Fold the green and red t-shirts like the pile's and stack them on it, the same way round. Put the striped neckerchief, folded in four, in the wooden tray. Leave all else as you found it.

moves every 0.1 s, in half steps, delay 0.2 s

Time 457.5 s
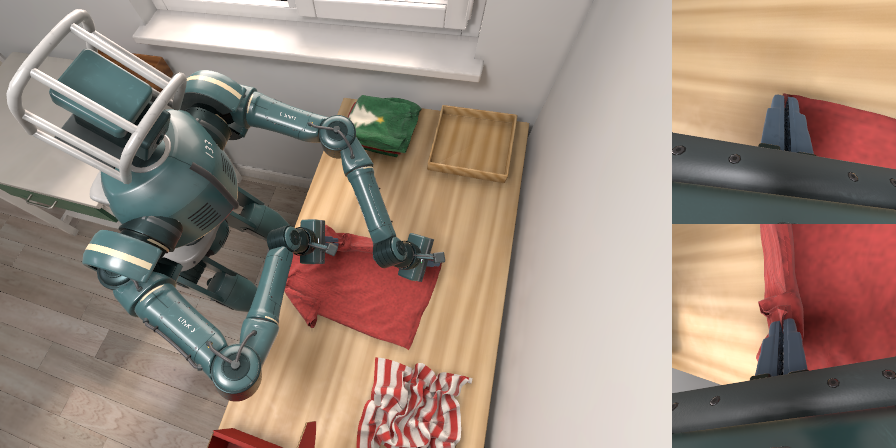C564 R461745349541586532494537407002e426680261 L529753334557580516467541415003e473685393

R488532479506490502500 L496510485516500494500
R491528484505492503500 L495510487515500493500
R494522488503494502500 L496508492511500495500
R496514492502496501500 L497506493507500497500
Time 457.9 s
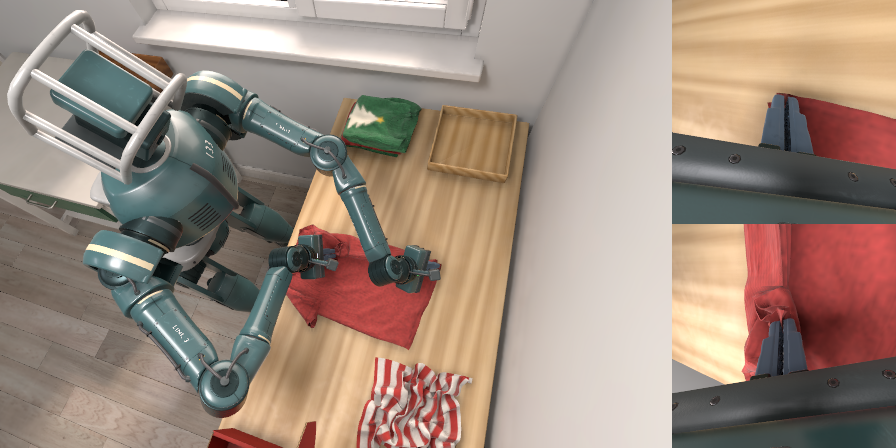C564 R458752344536585539501542409002e420682255 L528755330561575527469553421003e467688382

R498508496 L500504497504500498500
hold
hold
hold
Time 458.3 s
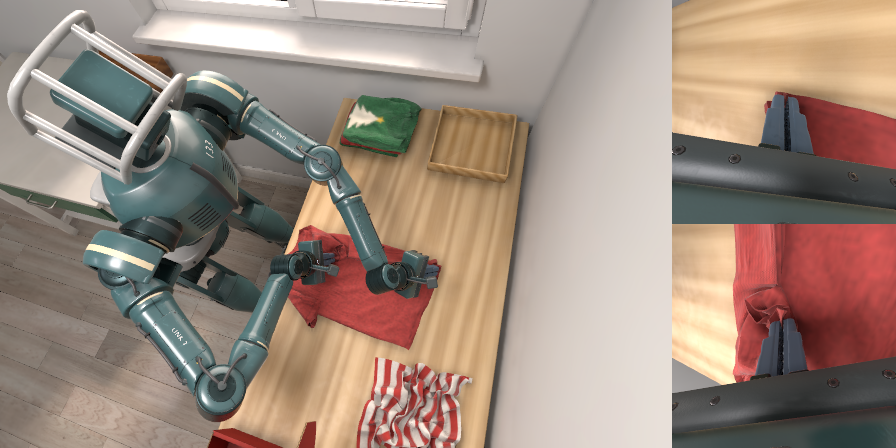C564 R457754343535584541502543410002e417683253 L527756329563572530471558424003e463690377

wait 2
R500488503
R501474506
R500460510e509470504
R499454512
